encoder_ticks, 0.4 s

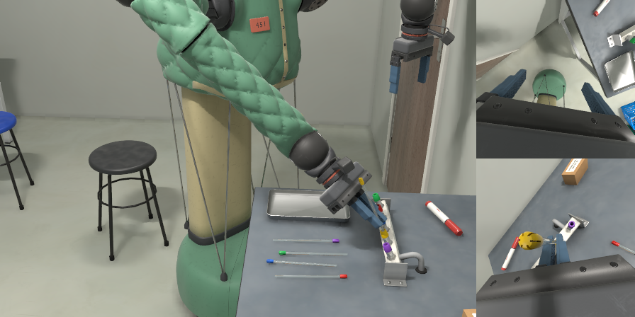R joints -58 135 24 110 -4 -23 143, 857 -324 95, 76 27 -60, 13 -95 -27, 6. L joints 138 20 -138 119 125 -51 66, 640 48 253, 0 0 -100, 0 -100 0, 110. Torso joints 647. Camera 1460 -1184 766, -69 56 -46, 63 78 -1
1392,3589,2316,3302,2006,1788,3674,6,3619,2278,474,3400,3471,1466,2801,110,647

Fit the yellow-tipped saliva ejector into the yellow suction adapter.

1392,3588,2317,3301,2006,1790,3674,34,3619,2277,474,3400,3471,1466,2801,110,647
